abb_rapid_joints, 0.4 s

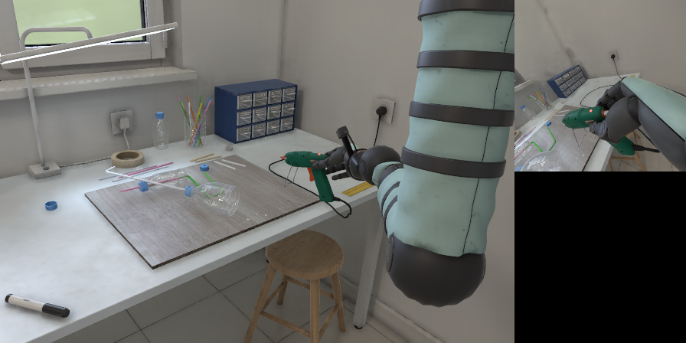R joints 21 -19 112 -20 -24 67, 444 -21 209, 66 55 -52, 67 -74 8, 19, tips 16 29 124, 22 66 125, 5 62 125, -12 58 121, -30 59 109. Torso joints 390. Base. Camera -413 290 578, 90 -16 -40, -16 -99 4
MoveAbsJ [20.6,-19.2,111.7,-20.5,-23.7,67.4], vmax, fine, tool0;
g_MoveTo 19.1;
Set_thumb [16.4,29.5,124.0];
Set_index [22.1,65.6,125.5];
Set_middle [5.0,61.6,125.2];
Set_ring [-11.8,58.4,121.3];
Set_little [-30.5,58.6,109.3];
Set_torso [390.5];
Set_base [0.0,0.0,0.0];

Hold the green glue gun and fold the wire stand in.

MoveAbsJ [18.4,-22.0,105.3,-13.5,-12.2,66.4], vmax, fine, tool0;
g_MoveTo 4.6;
Set_thumb [21.8,68.7,104.9];
Set_index [20.1,41.1,115.9];
Set_middle [5.0,48.8,119.4];
Set_ring [-11.0,53.2,119.1];
Set_little [-30.7,58.9,109.3];
Set_base [-0.3,0.3,0.0];
